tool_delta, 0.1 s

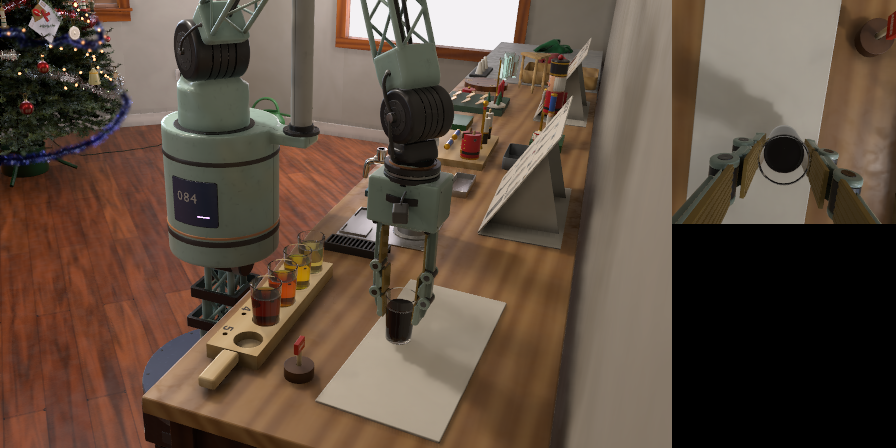R 135 614 1032, 0 100 0, -91 0 42, 51. Camera 1489, 1 41 91, 100 -4 0

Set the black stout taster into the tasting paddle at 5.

R500500490500500500494
